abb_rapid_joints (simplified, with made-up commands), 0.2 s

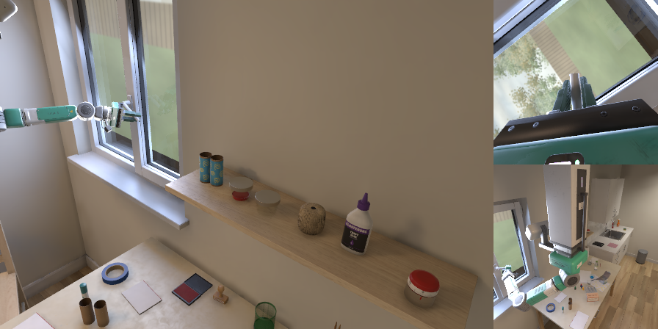R joints -56 63 85 79 -93 -13 141, 732 50 40, 86 -46 -21, -1 40 -92, 19. Torso joints 522. Base. Camera -180 -1287 606, 71 53 -45, 62 -78 5
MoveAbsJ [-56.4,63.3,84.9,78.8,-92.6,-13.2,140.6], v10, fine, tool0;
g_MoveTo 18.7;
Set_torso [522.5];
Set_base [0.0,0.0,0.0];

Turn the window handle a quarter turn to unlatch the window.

MoveAbsJ [-55.2,57.3,76.6,79.1,-101.7,-15.3,146.2], v200, fine, tool0;
g_MoveTo 0.4;
Set_torso [523.4];
Set_base [0.0,0.1,0.0];
